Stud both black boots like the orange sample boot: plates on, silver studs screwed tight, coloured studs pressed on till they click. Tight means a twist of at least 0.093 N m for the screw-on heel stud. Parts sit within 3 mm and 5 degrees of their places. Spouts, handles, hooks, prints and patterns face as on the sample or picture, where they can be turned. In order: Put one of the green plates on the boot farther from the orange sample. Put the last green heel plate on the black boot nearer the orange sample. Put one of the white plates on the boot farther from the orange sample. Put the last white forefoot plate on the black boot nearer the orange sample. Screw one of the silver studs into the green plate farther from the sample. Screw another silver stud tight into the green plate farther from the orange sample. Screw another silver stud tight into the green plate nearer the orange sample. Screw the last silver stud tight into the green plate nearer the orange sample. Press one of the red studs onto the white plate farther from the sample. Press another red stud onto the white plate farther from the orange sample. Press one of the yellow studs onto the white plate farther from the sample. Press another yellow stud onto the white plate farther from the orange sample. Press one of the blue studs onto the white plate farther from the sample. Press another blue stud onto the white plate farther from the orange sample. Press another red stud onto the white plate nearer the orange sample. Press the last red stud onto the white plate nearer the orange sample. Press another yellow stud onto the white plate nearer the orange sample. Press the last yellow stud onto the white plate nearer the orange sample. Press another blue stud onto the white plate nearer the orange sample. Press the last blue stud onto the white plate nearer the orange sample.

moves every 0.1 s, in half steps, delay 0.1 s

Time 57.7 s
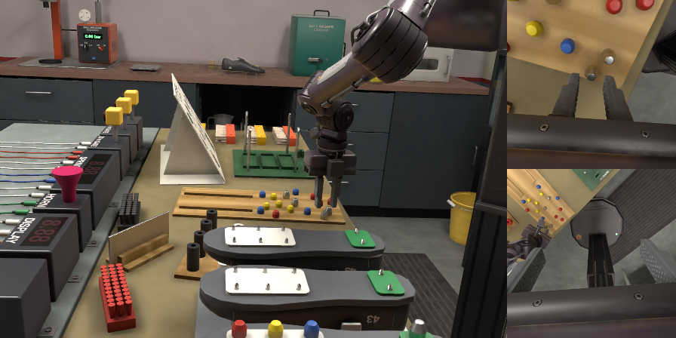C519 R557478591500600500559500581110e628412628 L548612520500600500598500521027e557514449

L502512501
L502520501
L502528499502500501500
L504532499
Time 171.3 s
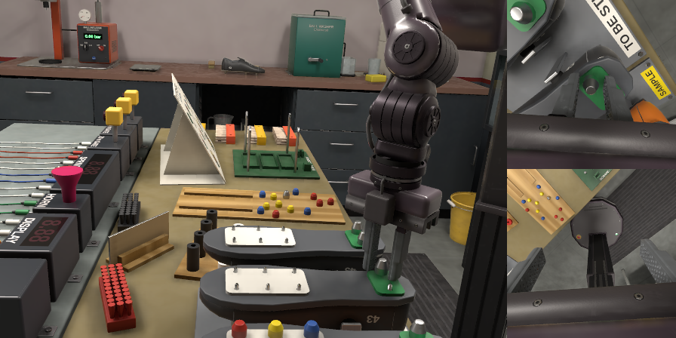C519 R557478591500600500559500581110e628412628 L547587401500600500581500441028e542457449

L506502502502392501500
L506502502500392500500
L504502501500394500500
L504500499500394500500
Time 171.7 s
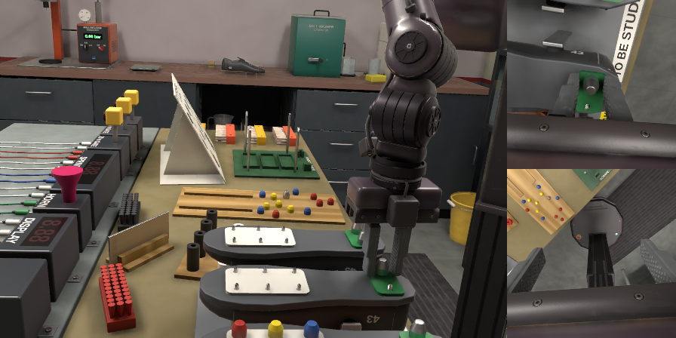C519 R557478591500600500559500581110e628412628 L548587401500600500598500521028e545455447

L504500499500392500500
L504502501499392502500
L504502501500392500500
L504500499500392500500e508506492
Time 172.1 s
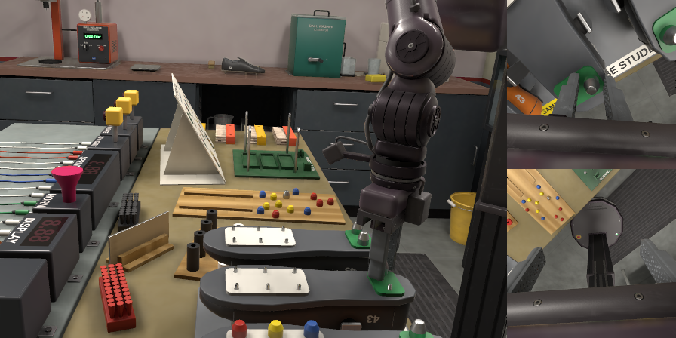C519 R556478591500600500559500581110e628412628 L548587401499600500550500586028e549453445

L504500499500392500500
L504502501500394500500
L504502501500400500500
L504502501500438500500
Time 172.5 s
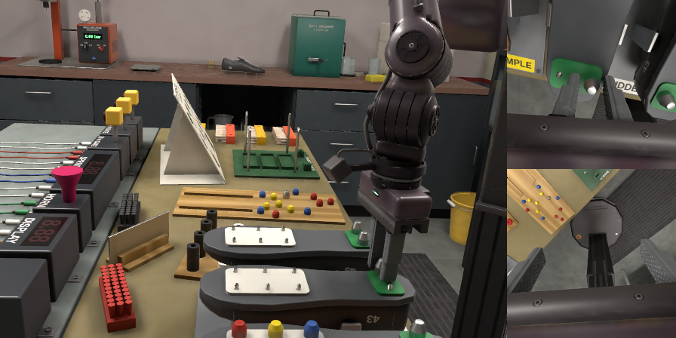C519 R556478591500600500559500581110e628412628 L548586400500600500470500595028e552452444

L504500499500480500500
hold
L504500501500502500473
L504502501
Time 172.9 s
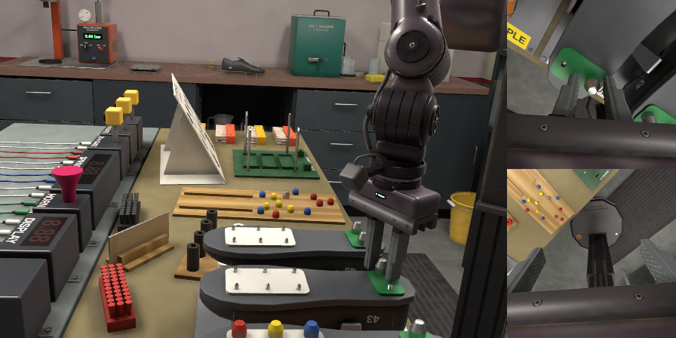C519 R557478591500600500559500581110e628412628 L548586400500600500444500583028e554451443

hold
hold
hold
hold
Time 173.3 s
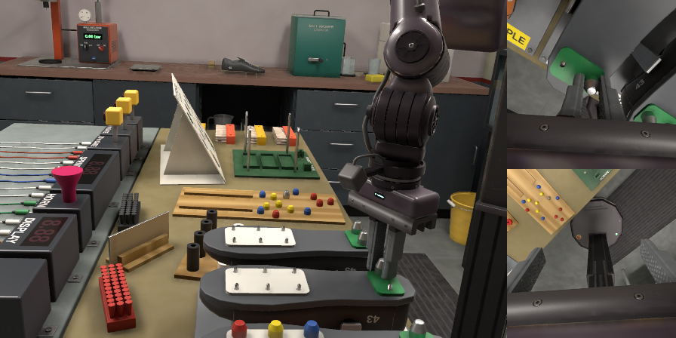C519 R556478591500600500559500581110e628412628 L547587401500600500445500583016e554451443

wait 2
L504500499499546502500
L504500499500592500500
L504500499500606500500
L504500499500608500500
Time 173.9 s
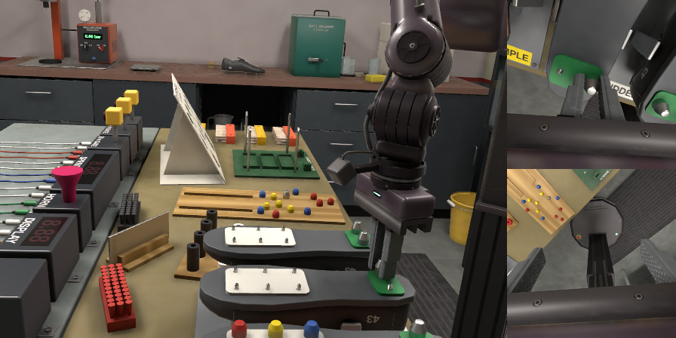C519 R557478591500600500559500581110e628412628 L547587401500600500477500597016e552452444

L504500499500608500500
L504500499500608500500
L504500499500608500500
L504500499500608500500
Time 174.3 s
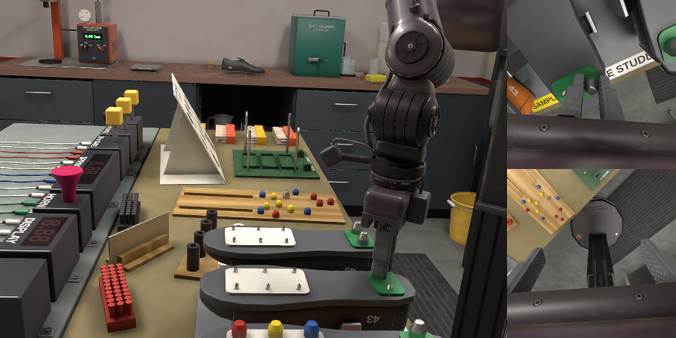C519 R556478591500600500559500581110e628412628 L548587401500600500556500583016e548454446

L504500499499608502500
L504500499499608502500
L504500499498610499500
L504500499498610499500
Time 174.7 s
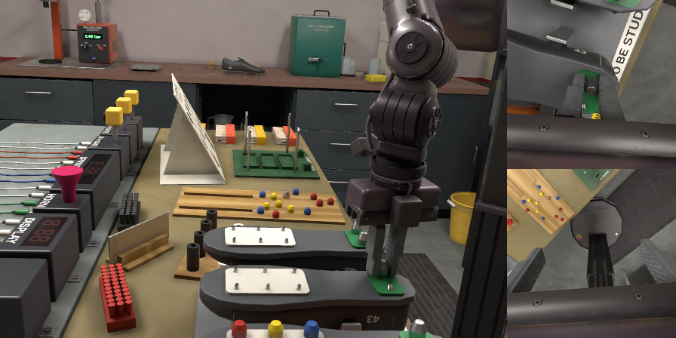C519 R556478591500600500559500581110e628412628 L548587401500600501599500514016e545456447

L504500499500608500500
L504500499500608500500
L504500499499608502500
L504500501499608502500
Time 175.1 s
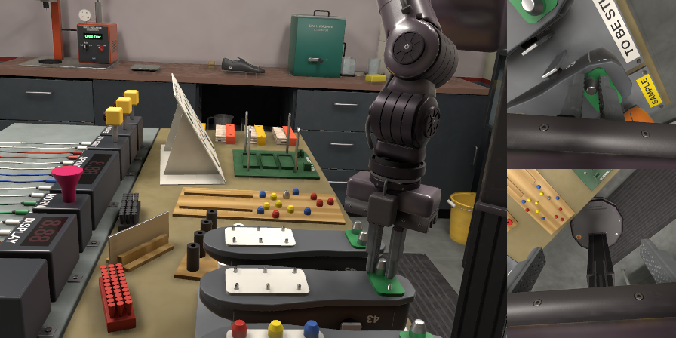C519 R556478591500600500559500581110e628412628 L548587401500600500576500435016e542458449

L504500501500608500500
L504500499500608500500
L504500499500608500500
L504500499498608499500
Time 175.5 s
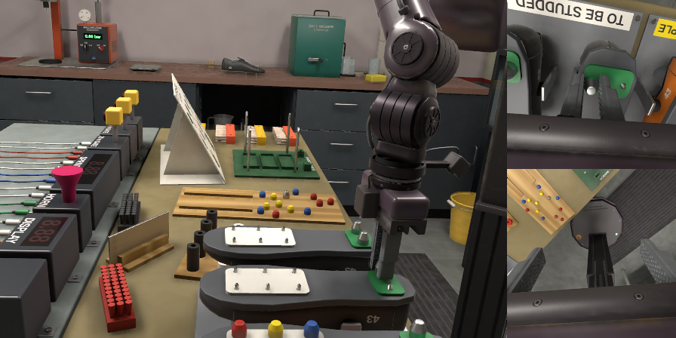C519 R557478591500600500559500581110e628412628 L548587401500600500503500400016e540460450

L504500499499610502500
L504500499500610500500
L504500499498608499500
L504500499500608500500
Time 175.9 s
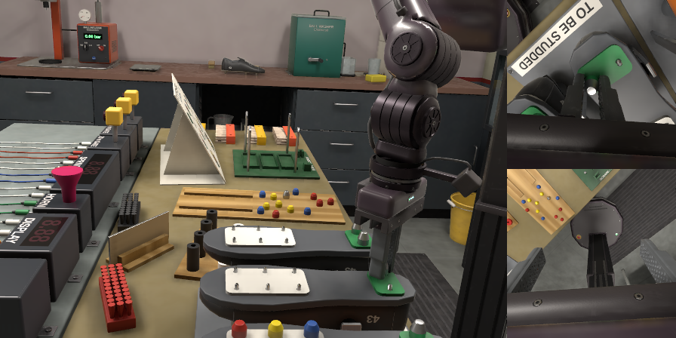C519 R556478591500600500559500581110e628412628 L548587401500600500428500431016e538462451

L504500499500608500500
L504500499498608499500
L504500499500608500500
L504500499500600500511
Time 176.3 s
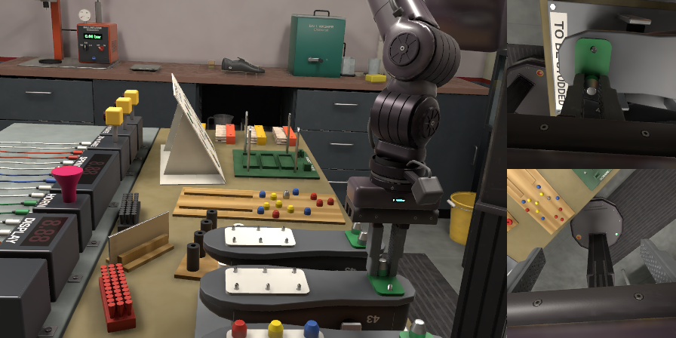C519 R556478591500600500559500581110e628412628 L548587401500600500400500507016e537464453

L504500499499562502500
L504500499499522502500
hold
hold
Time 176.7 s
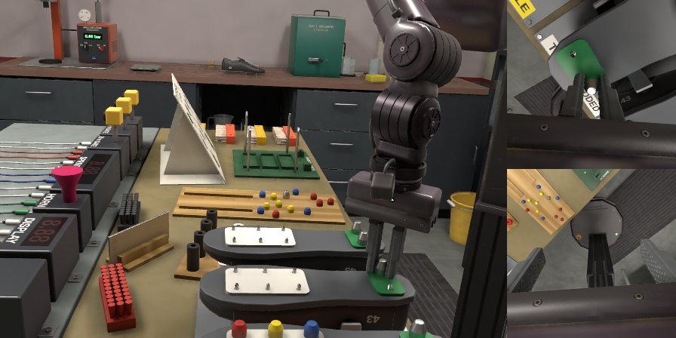C519 R556478591500600500559500581110e628412628 L548587400500600500415500553022e536465453

L503502503500498500500
L503502503500490500500
L503500503500454500500
L506500502500414500500
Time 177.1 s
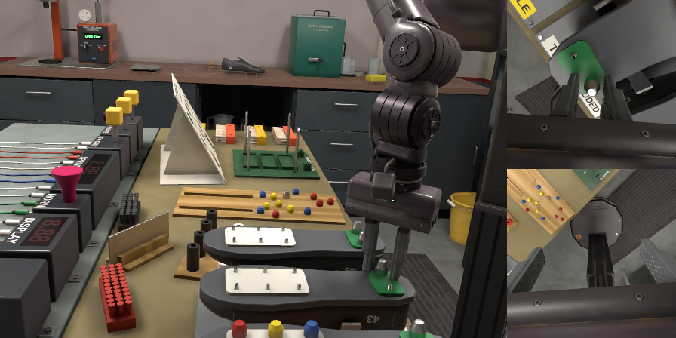C519 R557478591500600500559500581110e628412628 L547587400500600500414500550027e536465453

L506500502500396500500
L506500502500390500500
L504500501502392501500
L504502501500392500500
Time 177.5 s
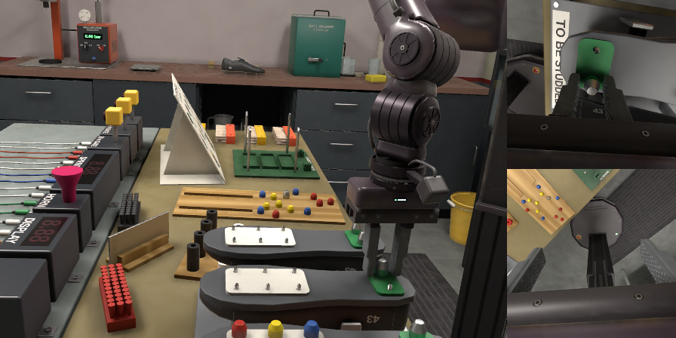C519 R557478591500600500559500581110e628412628 L548587400500600500402500479027e537463452

L504502501500392500500
L504500501499392502500
L504500501499392502500
L504500501500392500500
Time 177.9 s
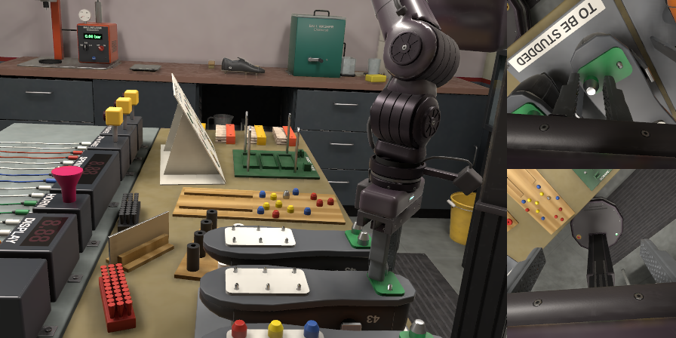C519 R556478591500600500559500581110e628412628 L548587400500600500450500413027e539461451

L504500499500392500500
L504500501500392500500
L504500501500392500500
L504500501499392502500
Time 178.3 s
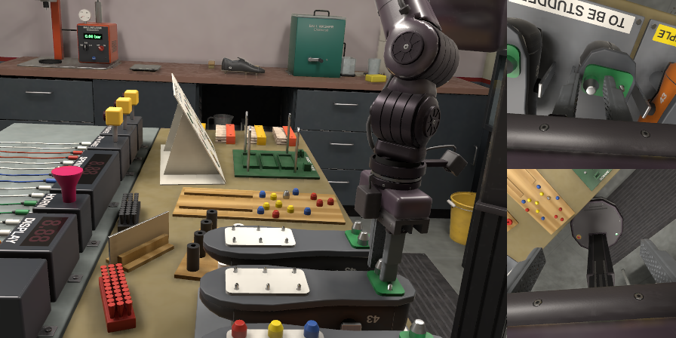C519 R557478591500600500559500581110e628412628 L548587401500600500531500405027e541459450

L504502499499392502500
L504502501502394501500e505502495
L504500501502392501500
L504500499500392500500
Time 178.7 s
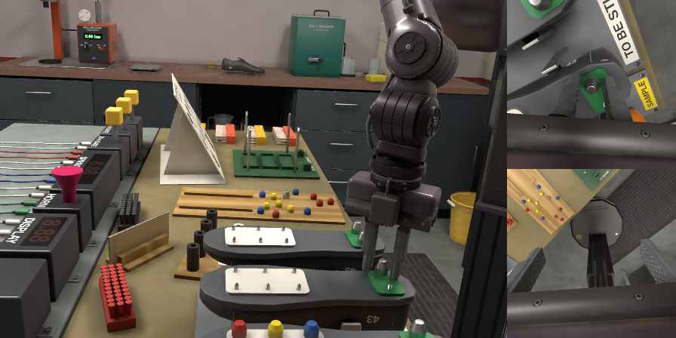C519 R557478591500600500559500581110e628413628 L547587401499600500591501459027e543457448

L504502501500392500500
L506502502500392500500
L506500502500392500500
L504500501500392500500
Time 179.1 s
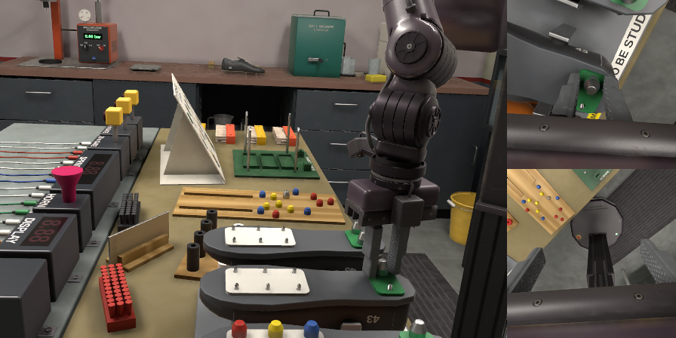C519 R556478591500600500559500581110e628413628 L548587400500600500591500541027e545455447

L504502499500392500500
L504502499500392500500
L504500501502392501500
L504500501502392501500
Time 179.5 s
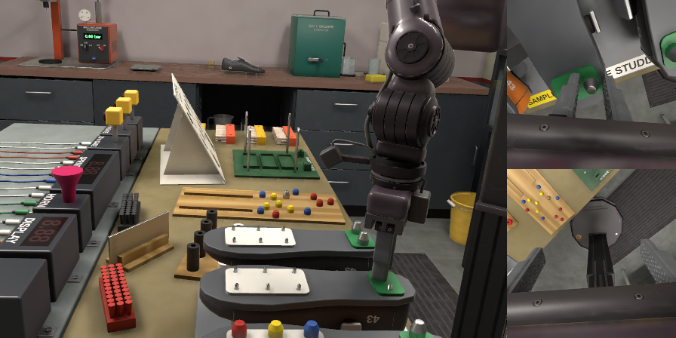C519 R557478591500600500559500581110e628413628 L548587400500600500531500595027e549453445

L502500499500394500500
L504502499500400500500
L506502502500438500500
hold
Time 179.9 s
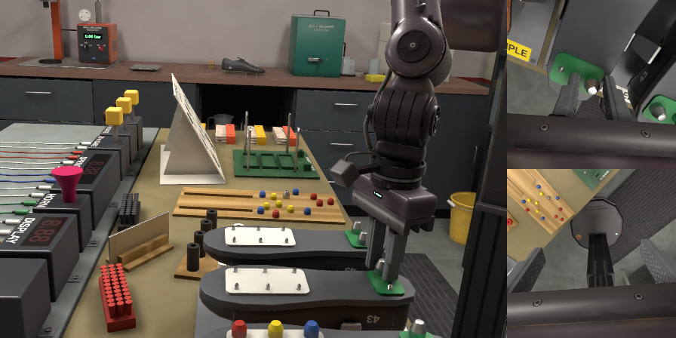C519 R557478591500600500559500581110e628413628 L548587400500600500452500588027e554451443

hold
L504502501500502500473
hold
hold
L504500499
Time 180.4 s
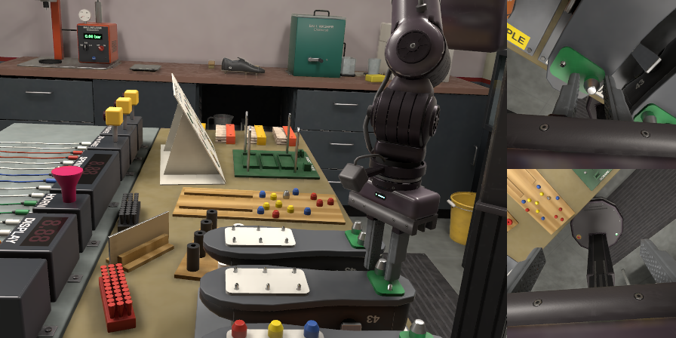C519 R556478591500600500559500581110e628413628 L548587401500600500445500583027e555451443

hold
hold
hold
hold
L504500499500546500500
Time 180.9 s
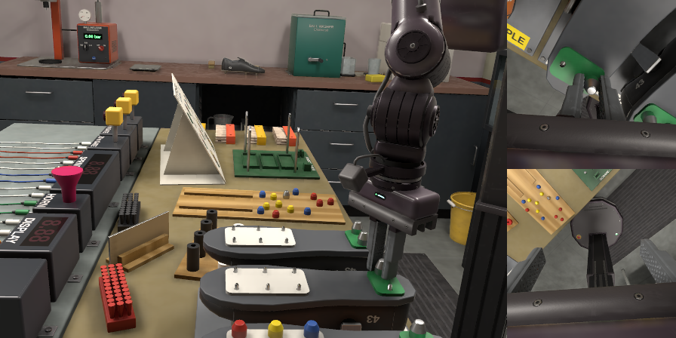C519 R556478591500600500559500581110e628413628 L548587401500600500445500584017e555451443

L504500499500592500500
L504500499500606500500
L504500499500608500500
L504500499500608500500
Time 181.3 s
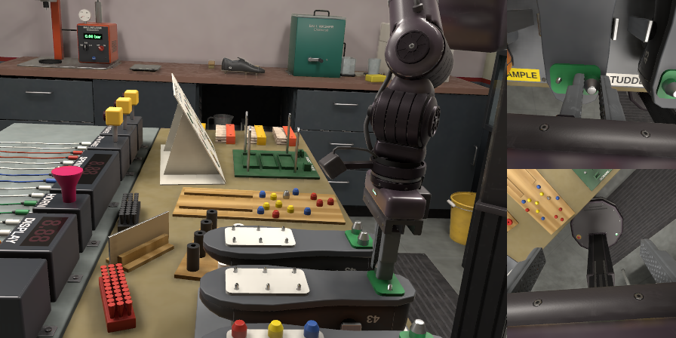C519 R556478591500600500559500581110e628413628 L548587401500600500508500600017e551452444

L504500499500608500500
L504500499500608500500
L504500501499608502500
L504500501499608502500
